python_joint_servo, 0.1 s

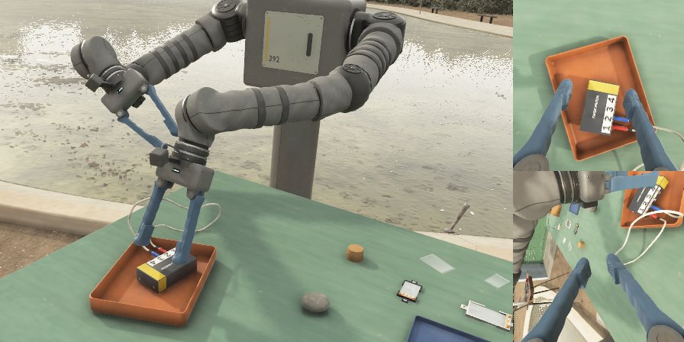R joints 54 30 -39 85 -110 91 -16, 609 -55 216, 5 83 -55, 46 -51 -73, 26. L joints 76 8 -79 46 -142 76 12, 789 71 84, 44 -5 -90, -14 -99 -2, 82. Camera 1339 522 533, -83 -41 -39, -46 88 6
right.servo_j([0.936, 0.527, -0.677, 1.477, -1.922, 1.595, -0.285])
right.gripper.move(0.026)
left.servo_j([1.332, 0.138, -1.387, 0.809, -2.478, 1.331, 0.203])
left.gripper.move(0.082)

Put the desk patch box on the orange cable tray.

left.servo_j([1.397, 0.193, -1.406, 0.932, -2.466, 1.429, 0.217])
